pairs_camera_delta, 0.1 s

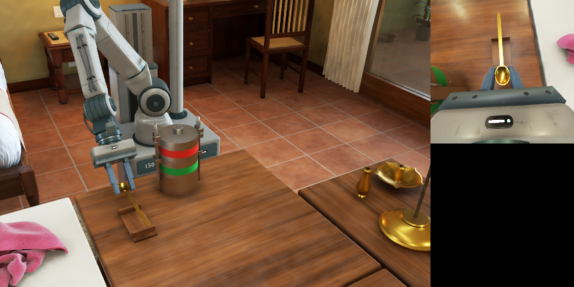R -239 116 1123, 32 94 -14, -87 23 -44, 30. Base. Camera 1530, 2 -87 -50

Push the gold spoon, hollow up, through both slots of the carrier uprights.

position x=+1 y=-21 z=-12 rotation rx=+0.0 ry=+0.0 rz=-0.1 grip=-30 | base forward=+0 left=+0 turn_left=+0.0
